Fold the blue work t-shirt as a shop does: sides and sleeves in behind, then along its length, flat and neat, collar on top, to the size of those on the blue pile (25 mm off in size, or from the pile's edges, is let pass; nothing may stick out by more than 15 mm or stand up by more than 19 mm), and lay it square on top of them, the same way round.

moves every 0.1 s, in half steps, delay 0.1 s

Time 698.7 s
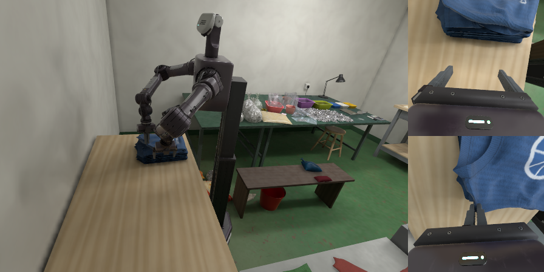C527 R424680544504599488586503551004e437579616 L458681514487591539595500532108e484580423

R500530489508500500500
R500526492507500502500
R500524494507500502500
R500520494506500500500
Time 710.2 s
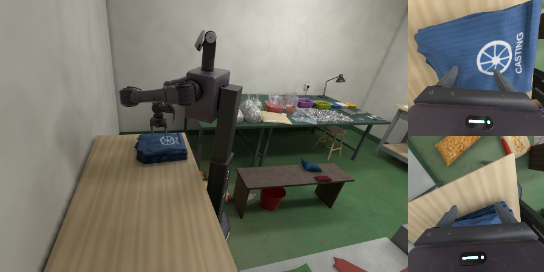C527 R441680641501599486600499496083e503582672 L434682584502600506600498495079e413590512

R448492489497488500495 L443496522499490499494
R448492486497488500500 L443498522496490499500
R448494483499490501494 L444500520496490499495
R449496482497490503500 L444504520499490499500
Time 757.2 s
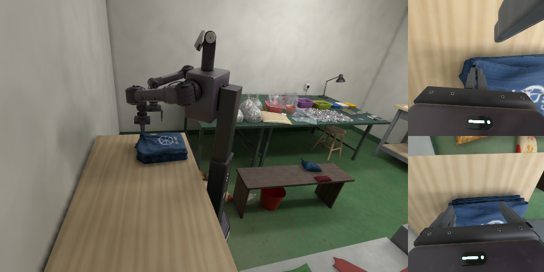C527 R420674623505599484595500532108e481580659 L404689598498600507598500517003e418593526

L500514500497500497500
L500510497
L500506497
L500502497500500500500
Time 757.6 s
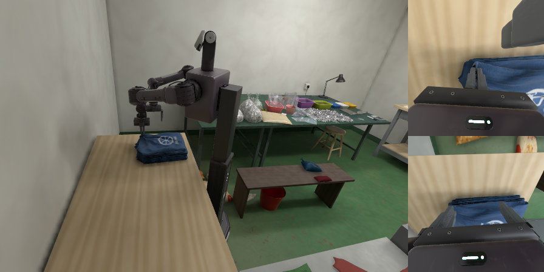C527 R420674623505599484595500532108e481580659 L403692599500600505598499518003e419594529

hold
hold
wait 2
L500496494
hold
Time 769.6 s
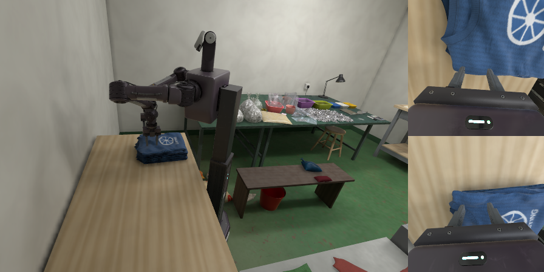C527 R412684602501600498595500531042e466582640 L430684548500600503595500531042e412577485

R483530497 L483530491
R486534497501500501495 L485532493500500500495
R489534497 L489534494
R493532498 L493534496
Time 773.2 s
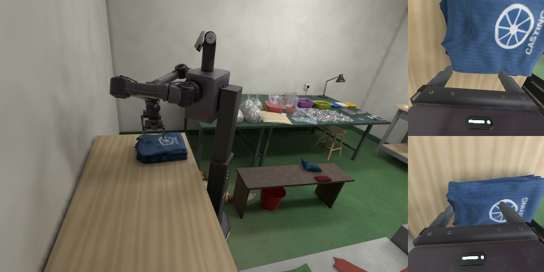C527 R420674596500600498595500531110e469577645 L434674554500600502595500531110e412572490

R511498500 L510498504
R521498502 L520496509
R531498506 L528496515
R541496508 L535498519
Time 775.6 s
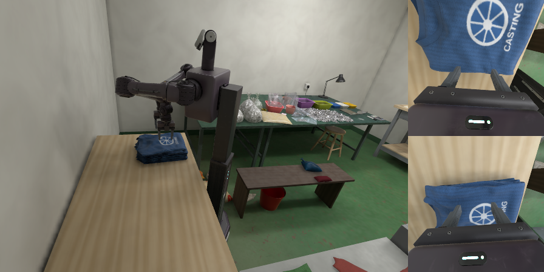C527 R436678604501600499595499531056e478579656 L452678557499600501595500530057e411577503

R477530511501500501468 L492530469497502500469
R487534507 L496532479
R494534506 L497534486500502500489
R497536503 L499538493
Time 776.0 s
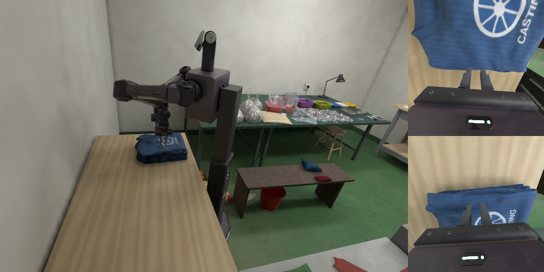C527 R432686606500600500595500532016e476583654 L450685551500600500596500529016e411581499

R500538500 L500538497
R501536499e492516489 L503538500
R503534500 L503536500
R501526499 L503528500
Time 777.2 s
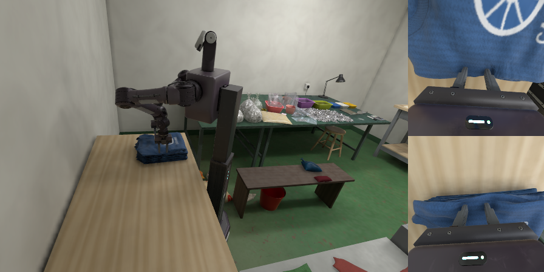C527 R432697606500600500595500532045e475588651 L450697550500600500596500528046e412588500

hold
hold
R501502499500500500525 L501502499500500500524
hold
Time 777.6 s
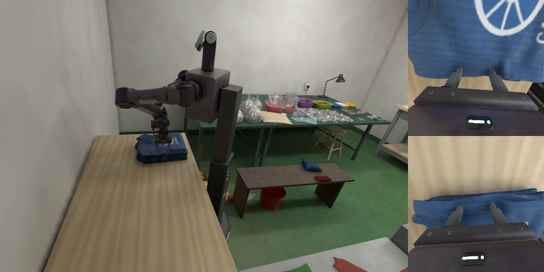C527 R432697606500600500595500532069e475588651 L450697550500600500596500528069e412588500

hold
hold
R501502501500500500524 L501500501500500500524
hold
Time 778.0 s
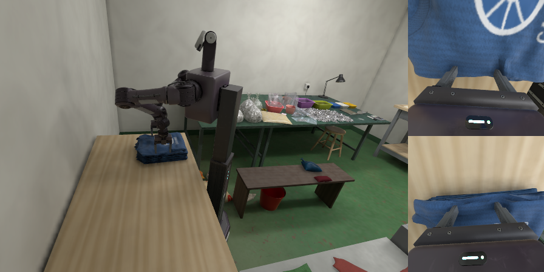C527 R432697606500600500595500532093e475588652 L450697550500600500596500528092e412588500

hold
R501502499
R501498499 L501498499
R501482499 L501482499
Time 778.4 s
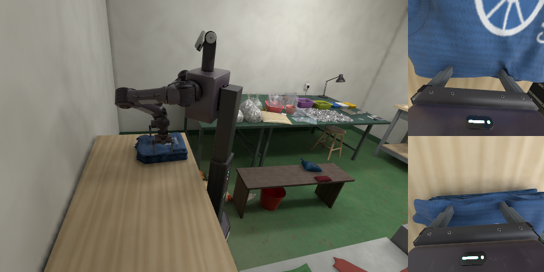C527 R431697606500600500595500532110e475588652 L450697550500600500596500528109e412588500

R501466499500500500490 L503464500500500500490e497474500
R503456500500500500490 L503456500500500500490
R503456500501500501490 L503456500499500501478
R503470500 L501472499
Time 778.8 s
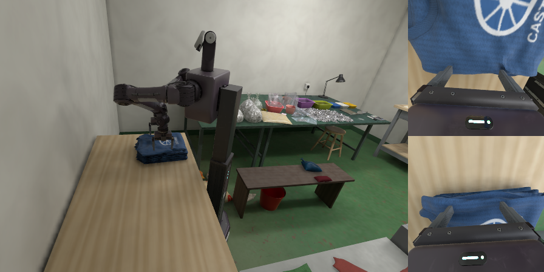C527 R431689606500600500595500532104e476584654 L450689550500600500596500528110e411582499

R504490499500500500485 L501492499500500500500
R501500499 L501500499
hold
hold
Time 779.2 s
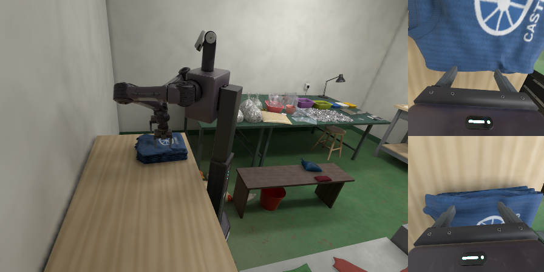C527 R431688606500600500595500532100e476583654 L450688550500600500596500528088e411582499

hold
hold
R503498500
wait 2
R517498503500500500493 L517498506500500500494
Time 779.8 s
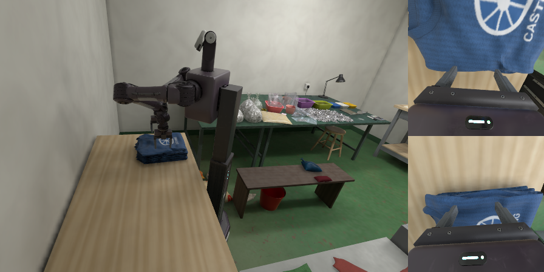C527 R432688606500600500595500532089e476583654 L450688550500600500596500528088e411582499

R532498508500500500481 L534498512500500500482
R549498514 L549498519
R562498518500500500470 L560498522500500500466
R569498520e536490532 L565496524
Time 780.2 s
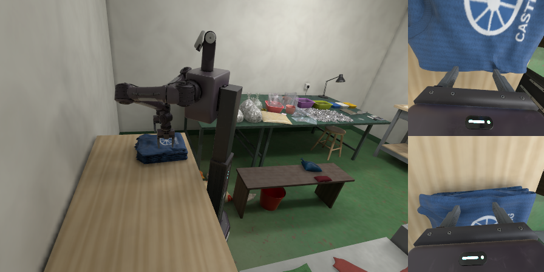C527 R439687608500600500595500532063e482583660 L458687553500600500596500528067e412585508

R566498517500500500483 L563498522500500500479
R559498515 L558498519e517514561
R551498512500500500483 L549500516500500500483
R538498508 L538500513
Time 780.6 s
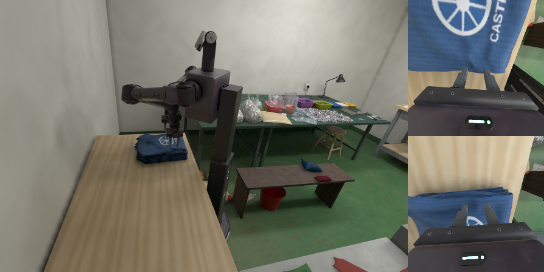C527 R453687613499600500595501532032e491581666 L471687558500600500596500528032e415589521

R527500505501500499491 L527500508500500500491
R516504502 L516504502
R507512499 L507514499
R501530499 L501530499
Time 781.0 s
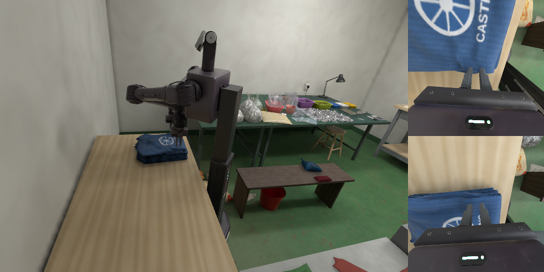C527 R458688614500600500595500532016e493582667 L476688560500600500596500528016e417592525

R501542499 L500542497
R501540499 L500540497
R501530499500500500521 L501530499501500501521
R501514499 L503516497
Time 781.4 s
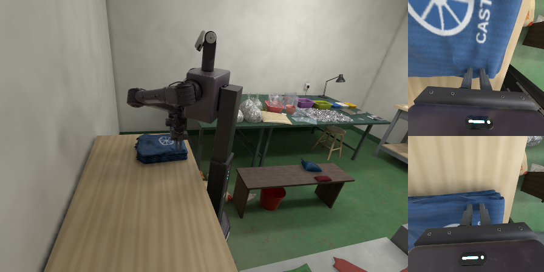C527 R458696614500600500595500532016e491587666 L475696560500600500596500528016e419597525

R503504497 L503504497
hold
hold
hold
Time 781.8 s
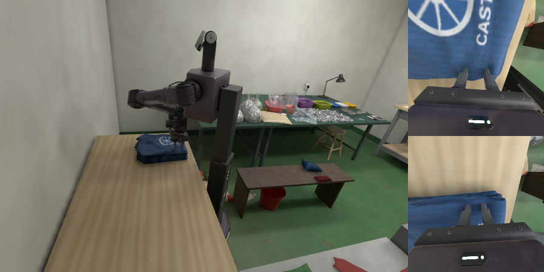C527 R458697614500600500595500532036e491587666 L476697560500600500596500528036e419597525

R501502499500500500522 L500502497500500500522
hold
hold
hold
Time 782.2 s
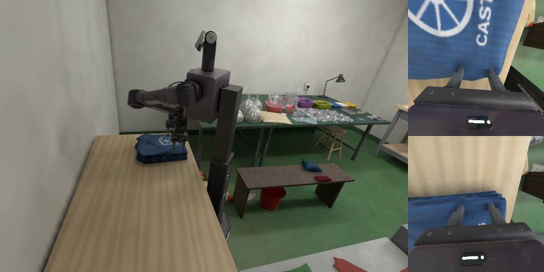C527 R458697614500600500595500532058e492587666 L476697560500600501596500528058e419597525

R501500499500502500521 L500502497500500500521
hold
hold
hold
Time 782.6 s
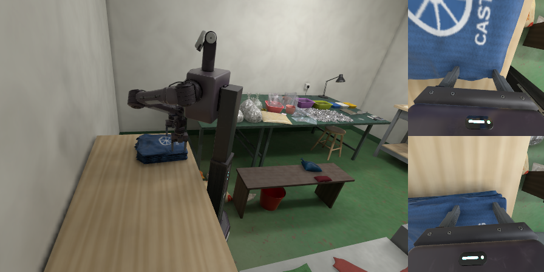C527 R458697614500600500595500531078e492587666 L476697560500600501596500528078e419597525

R501502499500500500522 L497502497500500500522
hold
hold
hold
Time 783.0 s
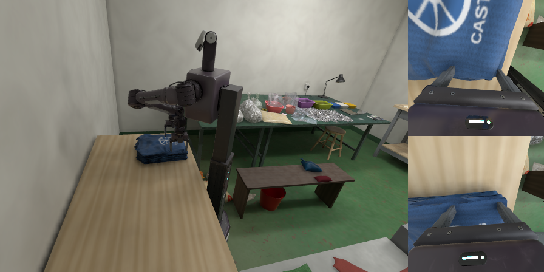C527 R458697614500600500595501531099e492587666 L476697561500600501596500528099e419597525

R504498499 L499498496
R504482499 L499482496
R501466499501500499490 L499464496499500499490e494474500
R500456497500500500490 L500454497500500500480
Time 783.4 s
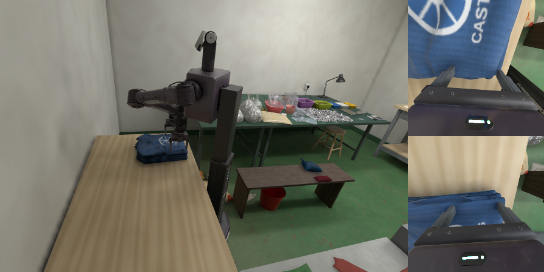C527 R458694614500600500595500531100e492585667 L476693560500600500596500528100e418595525

R501456499500500500490 L501456499500500500500
R503472497 L503474497
R500488497500500500490
hold
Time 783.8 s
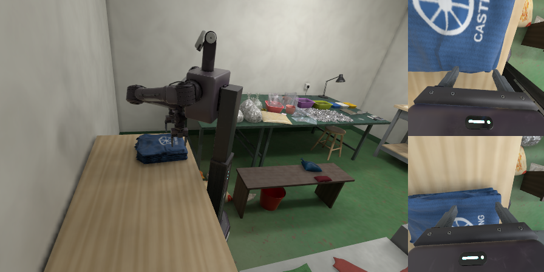C527 R458687614500600500595500531090e494582668 L476687560500600500596500528080e417591525

hold
hold
R503500497 L501498499
hold
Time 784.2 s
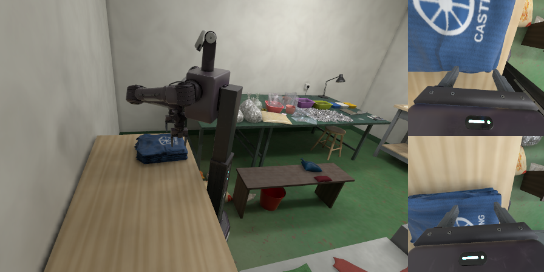C527 R458687614500600500595500531080e494582668 L476687560500600500596500528080e417591525

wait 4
R500498497
R499498496
hold
hold
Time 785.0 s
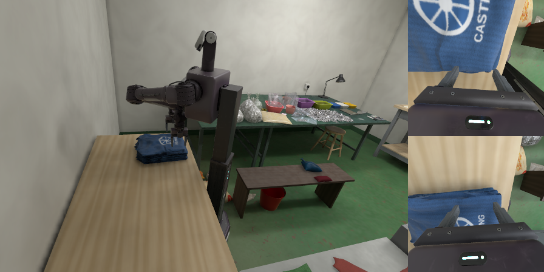C527 R457687614500600500595500531080e493582667 L476687560500600500596500528080e417591525

hold
R493498484500494500497 L503500500500500500495
R482498473500490500489 L504500501500502500484
R471498458500486500500e453498468 L504500501500504500500
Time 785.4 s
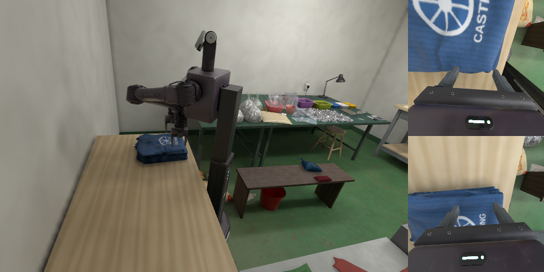C527 R456687611500600500594500535080e490583666 L476687561500600500596500527080e417591526

R464498448501482501480 L504500501500506500470
R459498443501478501500 L504500501500508500500
R457498441500476500472 L504500501500508500484
R459496443500474500500 L506500503501506501500
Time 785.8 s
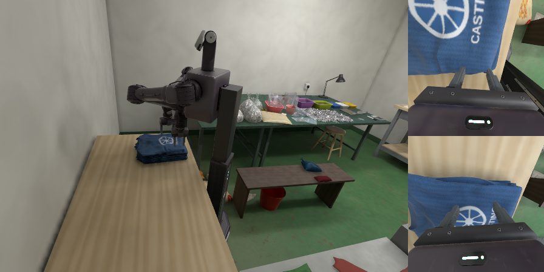C527 R447687599500600500587500549080e478583656 L476688562500600500598500522037e418591527

R463496447500474500463 L506502503501506501486
R467498454500474500500 L506502503500508500500
R470498460500476500472 L506502503500508500490
R474498464500476500500 L504504501500506500500
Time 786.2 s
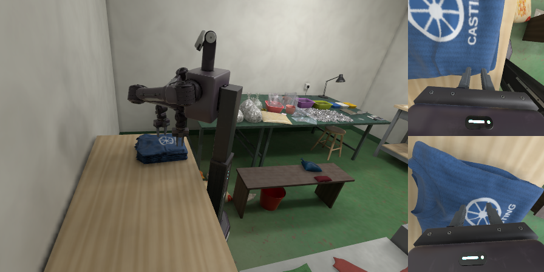C527 R439687589501600500576499565034e470583646 L477688562500600500599500517013e419591529

R479498470500474503491 L503506500500506500500
R485498476499474501500e481492471 L503508500
R488498481500476500491 L504512499
R492498486500476500500 L504518499
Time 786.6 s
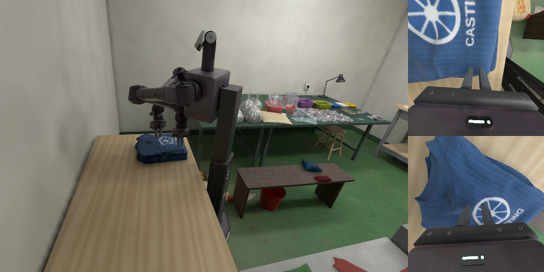C527 R435687584500600500562500579016e466582640 L478690563500600500599500514013e419593529

R495502491500476500500 L503520500
R499522496 L503522500
R501540499500496500500 L503522500
R503544500 L501518499
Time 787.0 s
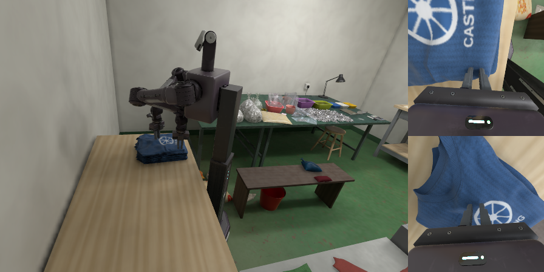C527 R434692582501600500553500585016e465584637 L478695563500600500599500514013e420596529

R503536500500500503518 L503510500
R503520500 L506506500
R501506499500500500535 L510502502
L517500503
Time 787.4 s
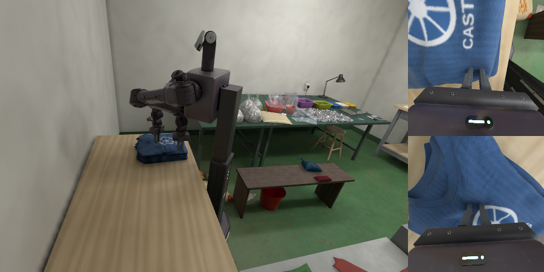C527 R434697583500600500552500585019e465587636 L479697563500600500599500514014e421597530

R503500500500500500540 L518500505
R503500500500500500535 L518500505e507502513
R501500499500500500537 L515500505e507498513
L514500503
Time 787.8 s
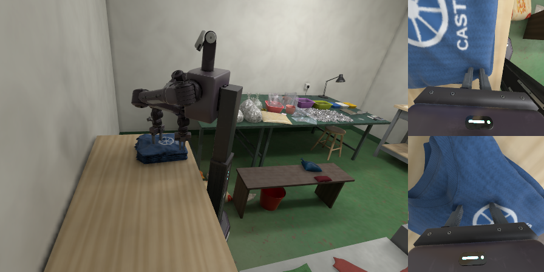C527 R434697583500600500552500585077e465587636 L482697564500600500599500514014e423598533

R503498500 L510498502
R503484500 L506482500
R503468500500500500490 L503466500500500500503
R501458499500500500490 L503458503
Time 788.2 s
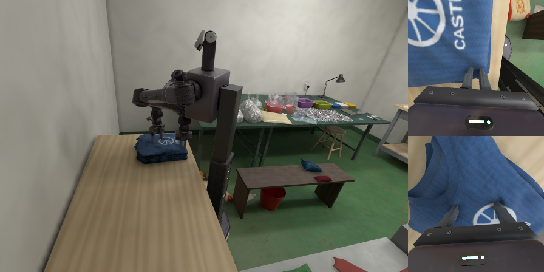C527 R434693583500600500552500585085e465585637 L483693565500600500599500514014e423596534

R501456499500500500490 L503458506
R501472499 L501472504
R501490499500500500494
hold
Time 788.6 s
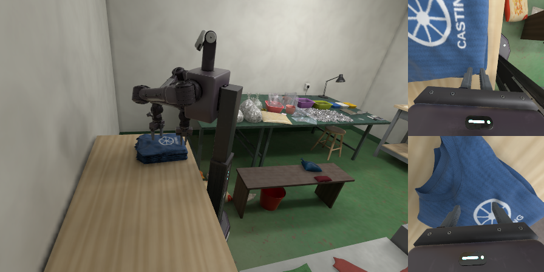C527 R434687583500600500552500585075e465582639 L483687565500600500599500514017e422593535

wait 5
R503500500
hold
hold
hold
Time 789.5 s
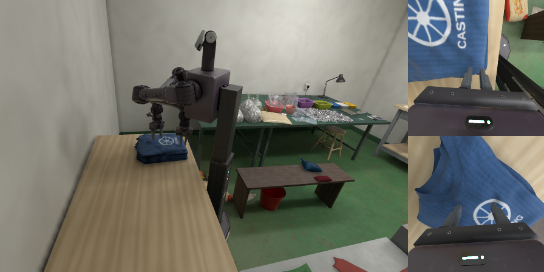C527 R434688583500600500552500585069e465582639 L483687565500600500599500514017e422593535

R507496510500504500497
R511494523500508500492 L500498500503498500500
R516494534500512500500 L501496501503496500500
R522494543500516500485 L503496503501494501497
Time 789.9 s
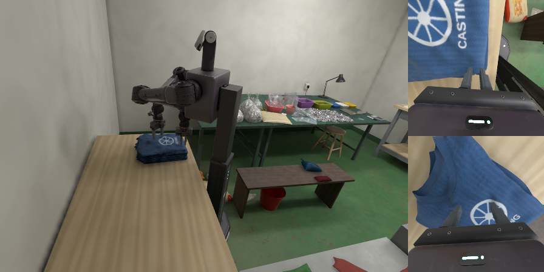C527 R436687587500600500557500582069e468581643 L483687566500600501599500516017e422593534

R529492550499518499500e530490543 L501498504501494501500
R532492553499520499490e535490544 L501500504503494500500
R533494549499522499500e539496546 L500500506503494500500
R536496543499522499494e540496545 L500500508503496500500
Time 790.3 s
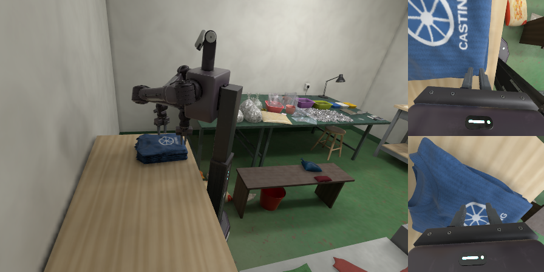C527 R442686599501600499569500573046e476580653 L483687567499600503598500520014e422594534

R539496537500522500500 L500500514501498501500e501496507
R543496533500522500493 L498502521
R545498529499522499500 L498504524
R546500525499520499493 L500506520
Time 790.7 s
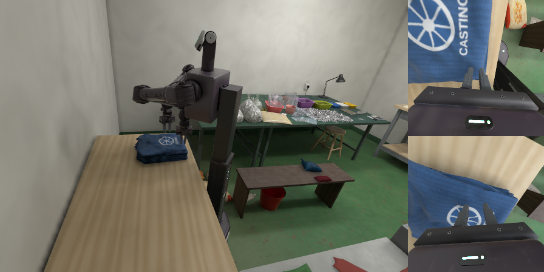C527 R451685607501600498580501560033e485579662 L482688572499600503598501521014e423594536

R548498521499520499500 L501508513
R551498515499522499494 L501510504
R558502511500522500500 L501512499
R563508508501520499494 L500516497
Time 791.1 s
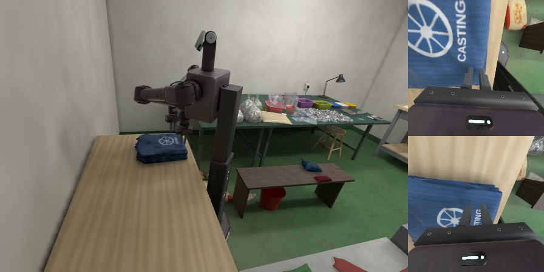C527 R462685611501600496589501546020e495580668 L482690574499600503598501521014e424595537

R559516504501520499500 L500518497
R545526501501518499500 L500520497
R525536500500510500500 L500522497
R509540497 L500520497
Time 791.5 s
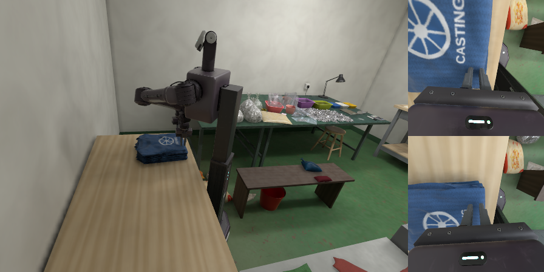C527 R472691612501600497594500535014e500584671 L482695574499600503598501521014e425597537

R500538497 L500516497
R500530497e489514491 L500512497
R500516497e492502497
R501500499 L503498497
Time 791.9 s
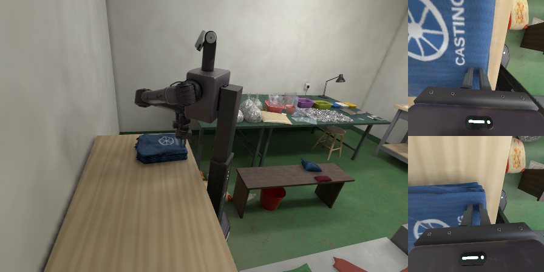C527 R472697612501600497594500535014e499587670 L482697574499600503598501521013e425599537

R501478499 L501478496
R500458503 L500458500
R497456511 L497458517
R493468518 L494470534e503478514
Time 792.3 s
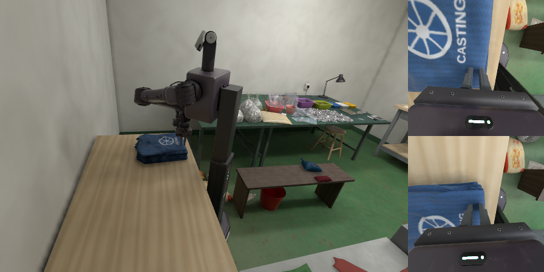C527 R471691613501600496594501535014e502583671 L482691575499600503598500521014e424596537

R492490524 L491490542e507484519
R491510525 L492510541
R495526515 L495526524
R500534503 L497534506
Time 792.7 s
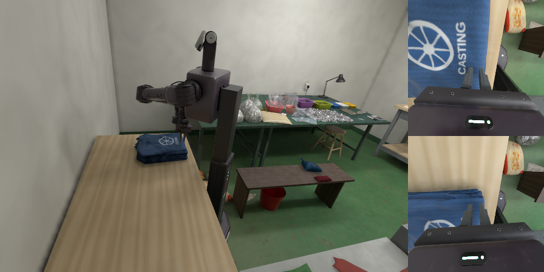C527 R469692619501600496594500535014e504583672 L480692583499600503598501521014e426595541

R501532496 L500532497
R501524496 L501524496
R501512499 L503514497
R501500499 L501500499
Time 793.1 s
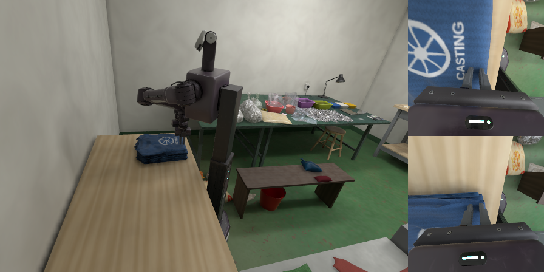C527 R469697618501600497594500535014e503586672 L480698583499600503598500521014e427598541

R501478499 L500476497
R503458494 L502456490
R511456465e486484494 L509456461
R521468432e458492482 L518468432
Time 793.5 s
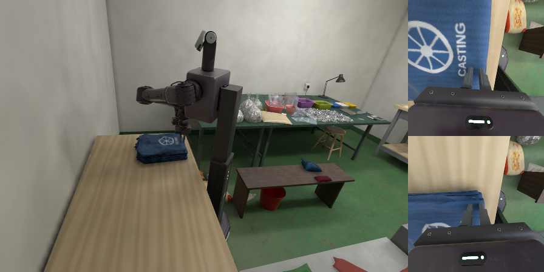C527 R470691616501600496594501535014e503583672 L481691580499600503598500521014e425595539

R526490420e445512472 L520490417
R525510423 L518512421
R516526454 L512528452
R505534485 L505534485e502516493
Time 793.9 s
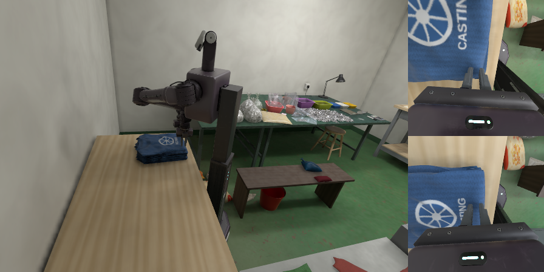C527 R475692601501600497594500535014e493587666 L484692565499600504598500521014e423597534

R503534500 L503532500e501510499
R503526500 L501526501
R501512499 L501514499
R501502499 L501502496
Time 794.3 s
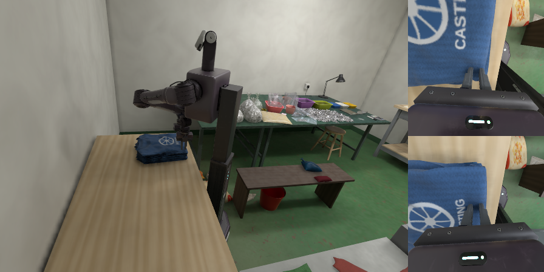C527 R475697601501600496594501535014e492590665 L484697566499600503598501521014e424599534

R501490499 L500490497
R501482501 L501482499
R500486500 L501484499
hold
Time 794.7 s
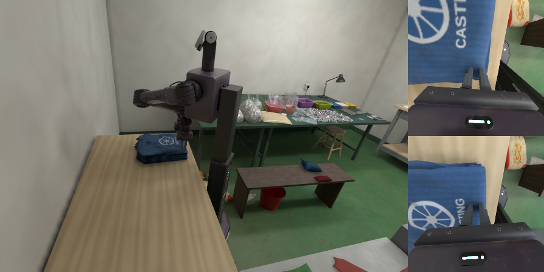C527 R475695602501600496594501535014e493589666 L484695566499600503598500521014e423598534

R501496499
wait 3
R500500497
hold
hold
